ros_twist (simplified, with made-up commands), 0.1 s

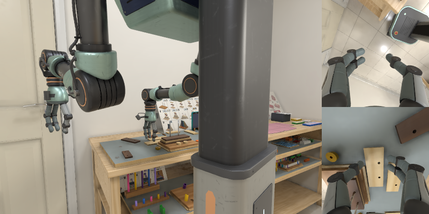R 495 -271 56, 0 0 -100, 96 -27 0, 54, tips 0 -36 146, 12 35 146, -12 35 147. L 436 199 191, 0 0 -100, -96 -27 0, 48, tips 0 33 146, 12 -32 146, -12 -32 146. Base. Camera -287 390 326, 72 -68 -10, -69 -72 -2

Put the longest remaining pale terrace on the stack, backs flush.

right_twist: {linear: {x: -0.006, y: 0.010, z: -0.037}, angular: {x: 0.00, y: 0.00, z: 0.00}}
right_gripper: {position: 0.054}
right_thumb: {thumb_x: 0.000, thumb_y: 0.000, thumb_z: 0.000}
right_index: {index_x: 0.000, index_y: 0.000, index_z: 0.000}
right_middle: {middle_x: 0.000, middle_y: 0.000, middle_z: 0.000}
left_twist: {linear: {x: 0.000, y: 0.000, z: 0.000}, angular: {x: 0.00, y: 0.00, z: 0.00}}
left_gripper: {position: 0.049}
left_thumb: {thumb_x: 0.000, thumb_y: 0.000, thumb_z: 0.000}
left_index: {index_x: 0.000, index_y: 0.000, index_z: 0.000}
left_middle: {middle_x: 0.000, middle_y: 0.000, middle_z: 0.000}
cmd_vel: {linear: {x: 0.000, y: 0.000}, angular: {z: 0.00}}
